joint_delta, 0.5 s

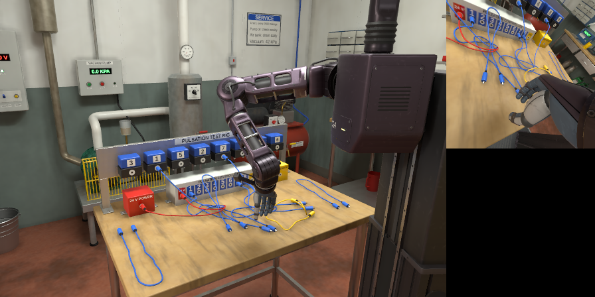R joints 85 19 -143 122 -112 74 44, 291 -154 926, 14 9 -99, -32 -94 -14, 28, tips 13 19 104, 18 59 105, 4 60 105, -11 60 102, -23 62 92. Torso joints 833. Base. Camera 436 759 1414, -4 -96 -28, -100 4 0

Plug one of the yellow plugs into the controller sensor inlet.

R456638461546423527559499t500500501i500500500m500500500r500500500l500500500 B500500500
